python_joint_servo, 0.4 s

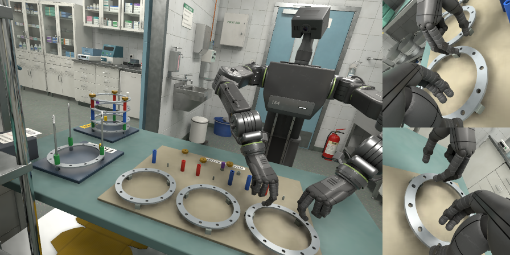R joints 88 13 -110 50 119 -39 -28, 672 -31 59, 0 0 -100, 60 80 0, 30, tips 12 18 105, 20 61 105, 5 61 105, -8 34 55, -17 33 50. L joints 82 22 -94 51 109 -47 -35, 674 96 59, 0 0 -100, -57 82 0, 30, tips 13 -18 104, 20 -61 105, 5 -61 105, -8 -34 55, -18 -33 50. Torso joints 737. Base. Camera 1214 -43 400, -88 -35 -33, -41 90 13
right.servo_j([1.535, 0.232, -1.919, 0.872, 2.073, -0.675, -0.480])
right.gripper.move(0.030)
right.move_thumb(0.012, 0.018, 0.105)
right.move_index(0.020, 0.061, 0.105)
right.move_middle(0.005, 0.061, 0.105)
right.move_ring(-0.008, 0.034, 0.055)
right.move_little(-0.017, 0.033, 0.050)
left.servo_j([1.424, 0.383, -1.640, 0.893, 1.899, -0.825, -0.615])
left.gripper.move(0.030)
left.move_thumb(0.013, -0.018, 0.104)
left.move_index(0.020, -0.061, 0.105)
left.move_middle(0.005, -0.061, 0.105)
left.move_ring(-0.008, -0.034, 0.055)
left.move_little(-0.018, -0.033, 0.050)
torso.move(0.737)
base.move(0.000, 0.000, 0.000)

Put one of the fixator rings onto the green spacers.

right.servo_j([1.498, 0.219, -1.909, 0.840, 2.069, -0.663, -0.505])
right.gripper.move(0.029)
right.move_index(0.020, 0.060, 0.105)
right.move_middle(0.005, 0.060, 0.105)
left.servo_j([1.387, 0.368, -1.623, 0.852, 1.906, -0.808, -0.659])
left.move_index(0.020, -0.060, 0.105)
